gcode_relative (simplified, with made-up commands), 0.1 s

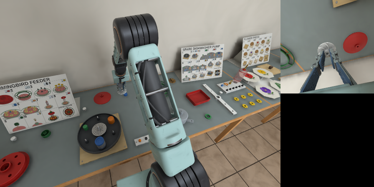R 650 38 133, 29 0 -96, -1 100 0, 19. Base. Camera -3 110 727, 67 -22 -71, -31 -95 0

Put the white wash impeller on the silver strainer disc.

G91 G1 X-18.7 Y14.8 Z3.9 A0.0 B0.0 C0.0 S0.2
